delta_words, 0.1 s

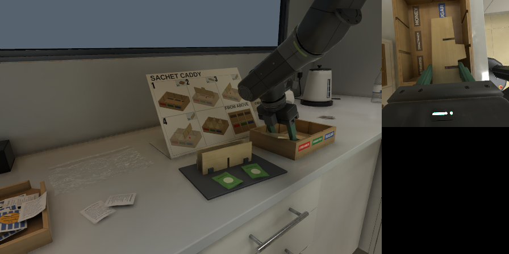R 288 251 671, 35 91 22, 55 -1 -83, 61. Base. Camera 1203, -1 29 96, 100 5 0

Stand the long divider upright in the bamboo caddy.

R up 5 tipaway 1 tipright 1 close 11
